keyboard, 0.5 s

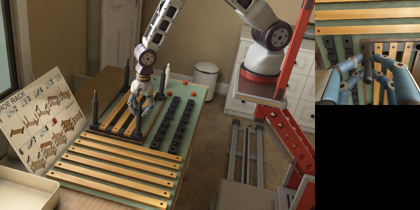R 8 702 1190, 2 100 1, -97 1 26, 18, tips 18 -16 146, 18 18 146, -18 5 142, -18 -6 142. Base. Camera 855, 5 49 87, 99 -11 0

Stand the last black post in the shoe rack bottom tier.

> r5 z5 thumb 0 -14 4 index 0 19 6 middle 0 11 4 ring 0 -11 4
